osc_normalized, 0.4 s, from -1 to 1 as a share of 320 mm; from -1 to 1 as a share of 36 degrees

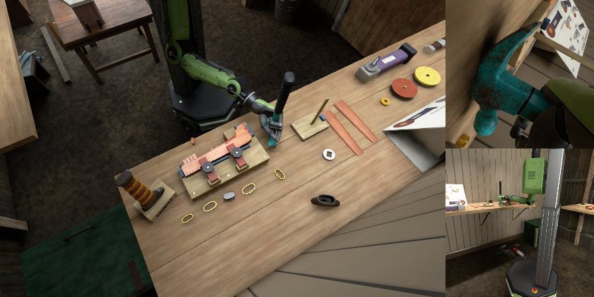R 659 -475 898, 60 -78 -16, 79 62 -4, 0, tips 11 47 119, 21 57 125, 7 39 64, -10 39 58. Base. Camera 715 -893 1623, -23 36 -90, 85 52 -1

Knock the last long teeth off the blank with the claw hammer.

[0.010, 0.006, 0.028, 0.003, -0.016, -0.003, 0.70, 0.003, -0.062, 0.007, -0.004, 0.029, 0.000, -0.001, 0.004, 0.025, 0.001, 0.000, 0.023, 0.000, 0.000, 0.000]
